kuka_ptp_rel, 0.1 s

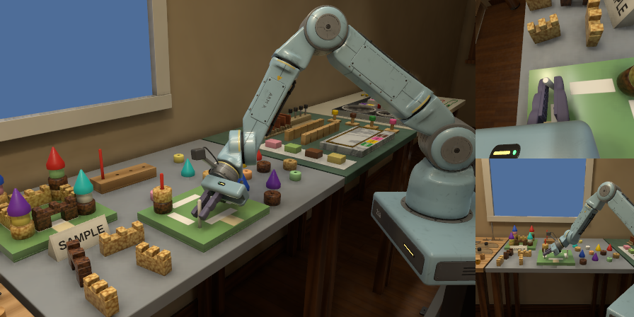R joints 13 47 18 107 97 38 15, 658 132 55, 52 67 -54, 79 -61 0, 10. Torso joints 508. Camera 609 892 439, -4 -94 -33, -100 4 1

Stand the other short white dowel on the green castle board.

GRIP(21.4)
